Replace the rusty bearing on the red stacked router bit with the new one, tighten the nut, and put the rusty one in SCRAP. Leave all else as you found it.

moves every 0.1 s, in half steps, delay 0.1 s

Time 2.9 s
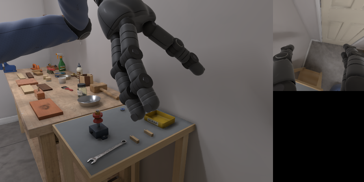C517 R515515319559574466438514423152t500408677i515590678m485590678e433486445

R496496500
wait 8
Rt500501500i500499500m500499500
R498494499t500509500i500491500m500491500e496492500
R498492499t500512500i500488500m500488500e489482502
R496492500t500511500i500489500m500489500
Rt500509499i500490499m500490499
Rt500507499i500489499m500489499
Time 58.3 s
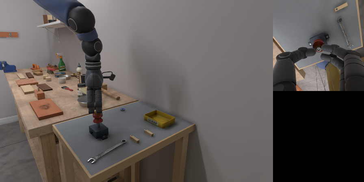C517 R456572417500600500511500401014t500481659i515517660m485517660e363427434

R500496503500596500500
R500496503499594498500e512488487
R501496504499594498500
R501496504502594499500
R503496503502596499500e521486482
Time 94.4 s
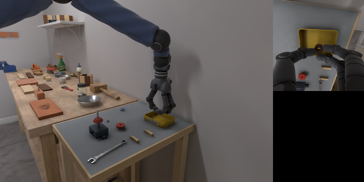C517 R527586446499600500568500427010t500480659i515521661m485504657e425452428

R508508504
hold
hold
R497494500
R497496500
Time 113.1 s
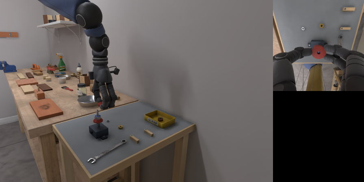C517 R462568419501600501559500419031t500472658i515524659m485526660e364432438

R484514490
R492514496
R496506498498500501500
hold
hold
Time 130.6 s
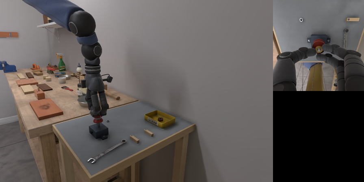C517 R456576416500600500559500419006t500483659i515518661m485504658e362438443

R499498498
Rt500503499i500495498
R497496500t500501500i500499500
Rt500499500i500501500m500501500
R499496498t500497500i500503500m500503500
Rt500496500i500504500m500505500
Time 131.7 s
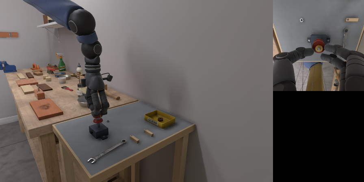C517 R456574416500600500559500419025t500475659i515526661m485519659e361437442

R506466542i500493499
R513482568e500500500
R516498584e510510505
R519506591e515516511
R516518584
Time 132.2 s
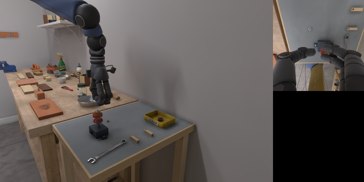C517 R459568430500600499559500419015t500481658i515518660m485517659e359436441

R510536562
R504560536
R502580514e532550528
R498584501
R497572497
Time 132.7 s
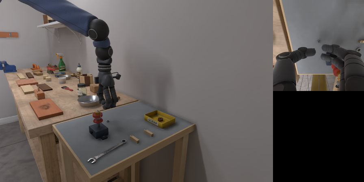C517 R462581445500600499559499419015t500481658i515518660m485517659e363445447

R496552498
R497532497
R497516497
hold
hold
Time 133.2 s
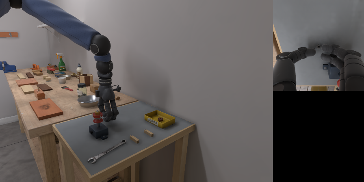C517 R462595445500600500559500419015t500481658i515518660m485517659e367454451

hold
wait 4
R497504500500508500500
R496512501500514500500
R497514500502510499500
R499510498t500503500i500496500m500497500e513506500
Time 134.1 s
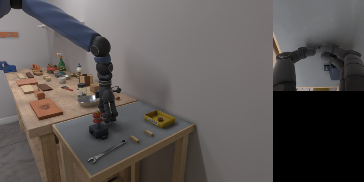C517 R461597445500600500554500416015t500481658i515518660m485517659e367455452

R497506497t500504500m500496500
R496502498500500500500i500495500
R497500500t500504500i500495500m500496500
Rt500504500i500495500m500496500
Rt500499500i500500501m500496500
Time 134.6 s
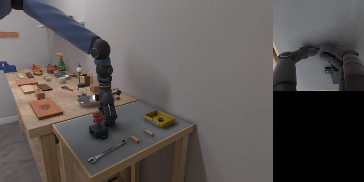C517 R461599445500600500553500415006t500484658i515513660m485513659e368455452

Rm500496501
Ri500500499m500496500
Rt500502499i500498499m500501500
Rt500504499i500497499m500500499
hold
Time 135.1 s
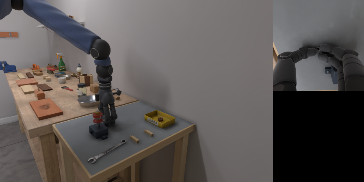C517 R462599445500600500553500415004t500484658i515513660m485508660e368455452

R497494497t500504498i500496498m500499499
R497482497t500505498i500495498
R497466500i500494497m500498499
R497456500t500505497
R497450497
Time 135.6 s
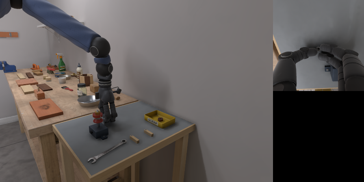C517 R461595445500600500553500415003t500485659i515513661m485508659e366452450

R497432497
R498416494500498500500e489454475
R497424484500482500500e492460478
R495444473498462501500e495478488
R493462464498448501500
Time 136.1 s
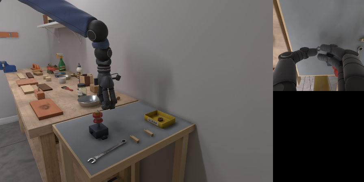C517 R461577443500600501561500421002t500486659i515514661m485507658e361442445

R492472457500442500500
R491478452500440500500
R493478454500440500500e506502500
R493478454498442501500e506498498
R493476454498442501500e506500500
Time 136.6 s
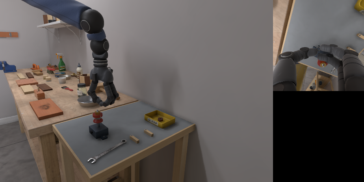C517 R460571432500600501591500459002t500486659i515514661m485507658e359442445

R493476454500440500500e504502502
R493476454500440500500e506502500
R491480455498442501500e508502501
R492486460498446501500e510504502
R494498471500462500500e512510505
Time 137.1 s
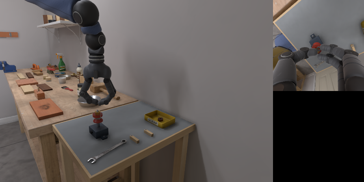C517 R459566420500600501599500514002t500486659i515514661m485507658e359440444

R495512481500478500500e512514508
R495516488497490500500
R498516494
R499508498500500500500
hold
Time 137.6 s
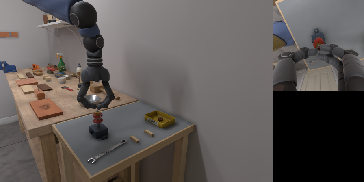C517 R458569415500600500594500534002t500486659i515514661m485507658e361443446

hold
hold
R497500500
R497506500
R499506498
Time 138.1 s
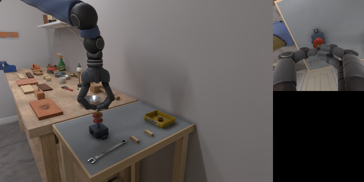C517 R458570415500600500594500533002t500486659i515514661m485507658e361443446

R497506497
R496504498
R496504498
R497496500
hold
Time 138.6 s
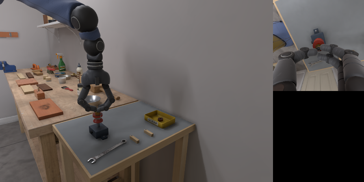C517 R458571415500600500594500533002t500486658i515514661m485507658e361445447

Rt500504498i500492496
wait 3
R496498498500528500500
R493498498500558500500t500505498i500492496m500499500
R492498499500580500500m500499499e502488493
R490498501499592498500t500506497i500491495
R491498502499594498500m500499499e501486492
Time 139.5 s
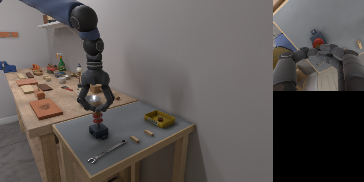C517 R458571415499600500600501497002t500486659i515514661m485507658e361443446

R493498504500592500500e505484490
R494498502502592499500e505486490
R495498504499594498500
R495498504499592498500e504488492
R498498504500592500500
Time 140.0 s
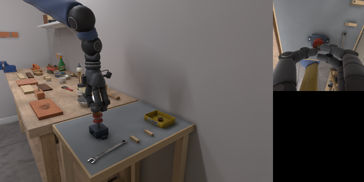C517 R456571416500600500560500420002t500486659i515514661m485506657e360439443

R498498504500592500500
R500498503499592498500e508488491
R501498504499592498500
R503498503502594499500
R503498503502594499500e515486487
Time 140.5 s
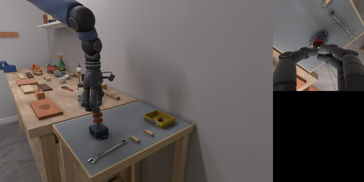C517 R456571418500600500478500402002t500486659i515514661m485506657e360434440

R504498502500592500500
R504498502500592500500e518484487
R504498499499596498500
R504498499499598498500e520486486
R506498498500598500500
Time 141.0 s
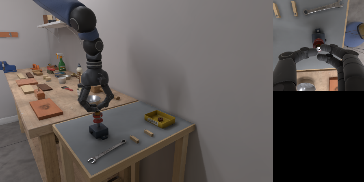C517 R457572419500600500410500455002t500486659i515514661m485506657e363430436

R505498496500596500500
R505498493500596500500e521484482
R505498493499598498500e523482481
R502498493499598498500e523482481
R502498493500598500500
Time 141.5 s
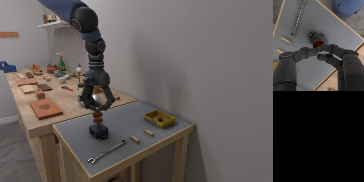C517 R459572419500600499415500552001t500486659i515514661m485506657e367423430

R501498492502598499500
R501498492499596498500
R498498491499596498500e520484480
R498498491500592500500
R496498493500580500500
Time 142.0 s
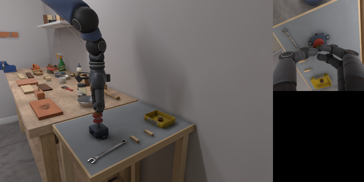C517 R460572417500600499481501598001t500486659i515514661m485506657e370419426

R496498495500558500500
R497498497500528500500
hold
hold
Rt500504498i500492496
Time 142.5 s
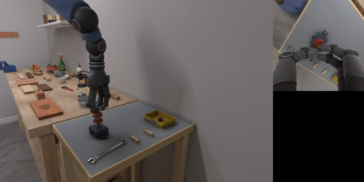C517 R460572416499600500524500597001t500486659i515514661m485506657e372416423

Rt500501499i500497498
Rt500499500i500501500m500501500
Rt500498500i500502500m500502500
Rt500496500i500504500m500504500
Rt500495500i500505500m500505500
Ri500503500m500508501
Rt500498500i500501500m500507502
Ri500499500m500506502
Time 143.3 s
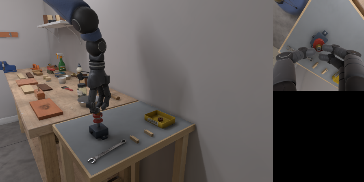C517 R460572416499600500524500597012t500481659i515519661m485513658e372416423

hold
R497496500500498500500m500502501
R497496500502474499500
R498498501502444499500e499514514
R497498503500422500500
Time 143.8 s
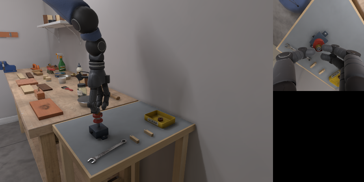C517 R460572417500600500510500599014t500480659i515518661m485517660e372417424

R498496504500410500500
R497496505500406500500e494522524
R495498504500404500500
R494498502500404500500
R491496502500404500500e494522521
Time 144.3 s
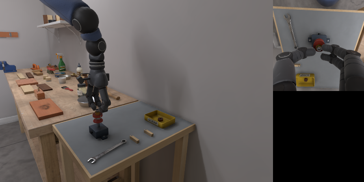C517 R459572418500600499425500566014t500480659i515518661m485517660e368423430

R491496502502404499500e496518517
R493498501503404500500e496522519
R492498499500404500500
R492496499500404500500e496522519
R493496498500404500500
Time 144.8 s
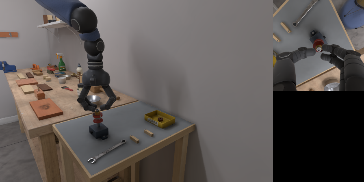C517 R458572419500600500401500490014t500480659i515518661m485517660e364428434

R492498496500404500500e499520517
R492498494500404500500e497522515
R492496494500404500500e500522516
R493496495500404500500e500522516
R495496494500404500500e502520514
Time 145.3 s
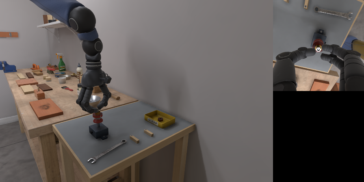C517 R456572418500600500447500415014t500480659i515518661m485517660e361432438

R495498494501404502500e504522515
R496498493501406502500e507522515
R498498491500408500500e506520513
R499496493500408500500e505518512
R498496494500404500500
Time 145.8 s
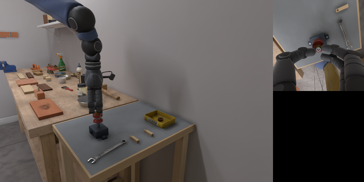C517 R456572417500600500533500406014t500480659i515518661m485517660e360437442

R499496493501404502500
R502498493501404502500e513518512
R503498495500404500500
R503496495500404500500t500501500i500498499e509518511
R500496497500410500500t500505500i500494499m500495500
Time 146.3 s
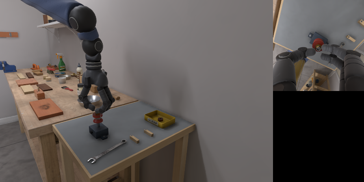C517 R457572415500600500595500468014t500481659i515518661m485517660e360442445

R502496499501420502500
R502498499500446500500t500505500i500495500e512510505
R499498498500478500500t500504500i500501500m500495500
Rt500499500m500495501
Rm500495500
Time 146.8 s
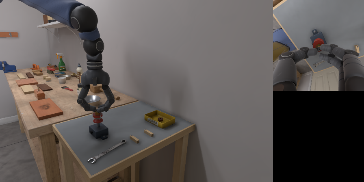C517 R458572415500600500598500517004t500486659i515515661m485510660e361444446

Rt500501499i500498499m500500499
Rt500504498i500495498m500500498
Rt500501500i500499500m500499500
R496498498502516499500i500499500m500500501
R494498500502544499500t500503499i500497499m500499500
R493496498500570500500t500505497i500496498m500497498
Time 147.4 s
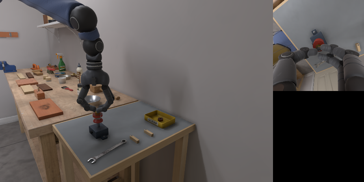C517 R458572415500600500600500508003t500486659i515515660m485508660e361444446

R493496498500588500500t500506496i500495497e504488492
R493496501500596500500m500497498
R494496502500596500500t500506496i500494497m500498499e504484489
R494496502499594498500
R497496503499594498500t500506497e504486492
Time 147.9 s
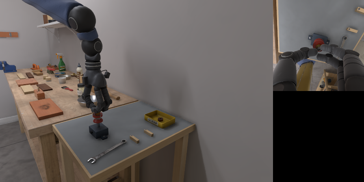C517 R456572416500600500573500431001t500486659i515515660m485505658e360440444

R497496503500594500500m500499500
R497496503500592500500
R500496503500592500500e508486491
R500498503500592500500
R501498502499592498500e511486488
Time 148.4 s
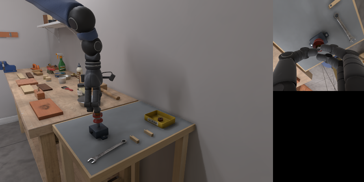C517 R456572418500600500493500400001t500486659i515515660m485504657e360436441

R501496502499594498500
R501498502500596500500
R503498500500598500500e518484487
R503496500500598500500
R502496499500596500500
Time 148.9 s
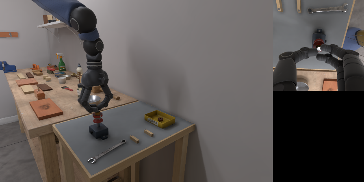C517 R457572419500600500418500443000t500486659i515515660m485504657e362431438

R503498497499596498500e518484485
R503498497499598498500
R502496496500598500500
R502496496500596500500e521484485
R502496496500596500500
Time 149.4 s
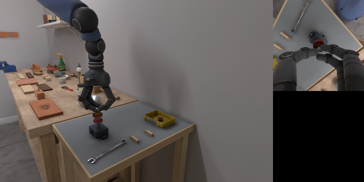C517 R459572419500600500405500531000t500487659i515515660m485504657e366426433

R500496494499596498500e521484482
R500496494499596498500
R500496494500596497500
R499496496502596499500e522482479
R498496494500596500500
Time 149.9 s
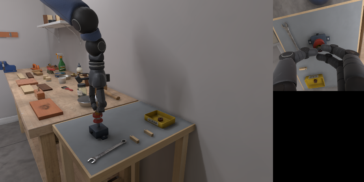C517 R460572417500600500475500597000t500487659i515515661m485504657e370419426

R498498494500592500500t500504498i500496498
R496496495500582500500t500501500i500499500e519486482
R497496497500562500500t500499500i500501500m500501500
R499498498500530500500t500497500i500503500m500503500
R497498500500508500500t500496499i500505500m500505500
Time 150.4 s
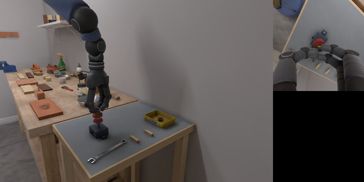C517 R459572416500600500536500593001t500486659i515515661m485504657e372416422

Rt500495500i500505500m500509501
Ri500502500m500510502
Rt500498500i500499500m500508502
hold
R497496500500490500500m500503501
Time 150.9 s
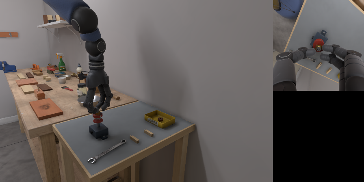C517 R459572416499600500537500593014t500481659i515519661m485515659e372416422

R498496501500464500500
R498498501500436500500e500516516
R500498503500416500500
R498496504502408499500
R497496505502404499500e494522524
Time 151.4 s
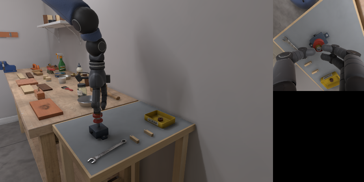C517 R460572417499600500486500599014t500481659i515518660m485517660e371418425

R495498504500402500500
R496498501500404500500
R494498502500404500500e495524522
R491496502500404500500
R493496501500404500500
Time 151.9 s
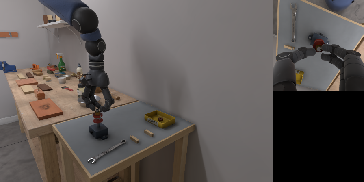C517 R459572419500600500413500549014t500481659i515518660m485517660e367424431

R492498499500404500500e497522518
R492498499501404502500
R492496496501402502500
R492496496500404500500e494524518
R492496496502404499500e494520515
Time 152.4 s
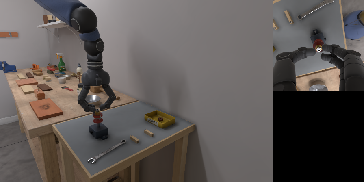C517 R457572419500600500408500461014t500481659i515518660m485517660e364429436

R492496496502404499500e497520515
R493498495500402500500e501522517
R495498494500404500500e503522516
R496498493500406500500e504522515
R496498493500408500500e502520514
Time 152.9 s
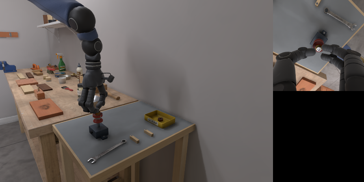C517 R456572418500600500474500403014t500481659i515518660m485517660e361434440

R496496493500408500500e506520513
R496496493501408502500e507520512
R498498491501408502500e509520514
R499498493500408500500e510522512
R500496494500408500500
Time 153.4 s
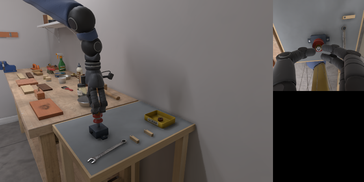C517 R456572416500600500558500418014t500481659i515518660m485517660e360439443

R500496494500406500500e509520511
R503496495500404500500
R503498497500404500500t500505500i500495500m500496501e512520511
R502498499500414500500
R502496499500432500500t500505500i500494500m500495500
